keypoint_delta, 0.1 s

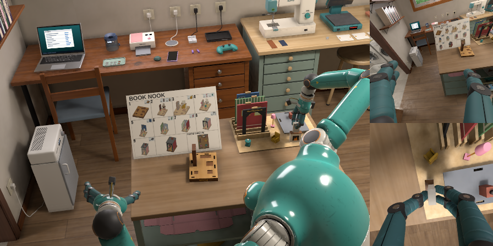R 439 1191 1558, -19 98 1, 2 -1 100, 9, tips 0 -13 145, 12 13 146, -12 13 146. L -277 881 875, -16 43 89, 96 26 4, 126, tips 0 75 145, 12 -74 147, -12 -74 147. Base. Camera 2152, -4 59 80, 100 7 0

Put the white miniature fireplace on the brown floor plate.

R499484498499500510499500492t500514494i500489496m500489496 L500500500
